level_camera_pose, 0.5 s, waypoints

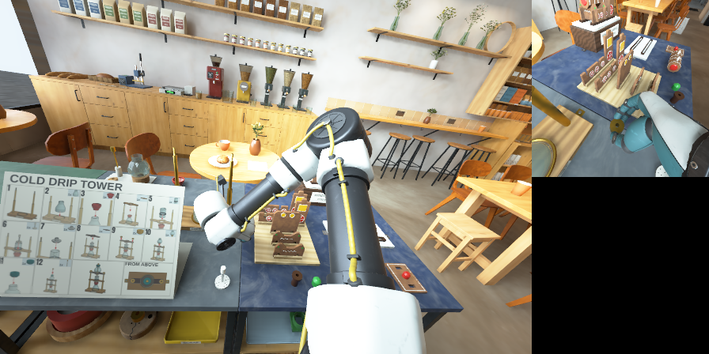R -29 478 486, -22 87 44, 97 13 21, 22, tips 15 28 124, 24 65 125, 7 65 124, -10 43 56, -22 42 51. Base. Head -57 23. Camera 1323, 7 47 88, 99 -15 0
R493620371478587544597513521022t500500500i500500500m500500500r500500500l500500500 B500500500 E500500

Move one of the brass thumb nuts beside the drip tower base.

R489628372480588543591500542008t503525491i498485495m499488495l501500500 B499500500
